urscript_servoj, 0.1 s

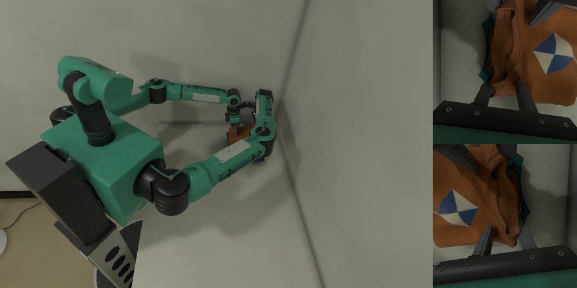R joints 85 19 -94 45 95 -90 -103, 762 -209 74, -16 2 -99, 77 63 -12, 42. L joints 83 -4 -92 51 91 -79 4, 688 -124 77, -2 -14 -99, -78 -62 11, 42. Torso joints 611. Base. Camera -191 -569 1018, 58 36 -73, 57 -82 4
servoj([1.4777, 0.3236, -1.6433, 0.7889, 1.6642, -1.5726, -1.7902]) # right
rq_move(157) # right
servoj([1.4485, -0.0763, -1.5994, 0.8917, 1.5848, -1.3743, 0.0698]) # left
rq_move(157) # left
set_torso([0.611])
set_base([0.000, 0.000, 0.0000])

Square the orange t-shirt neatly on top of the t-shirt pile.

servoj([1.4769, 0.3246, -1.6412, 0.7895, 1.6639, -1.5672, -1.7911]) # right
servoj([1.4495, -0.0775, -1.6018, 0.8911, 1.5811, -1.3738, 0.0709]) # left
set_base([0.000, 0.000, 0.0001])
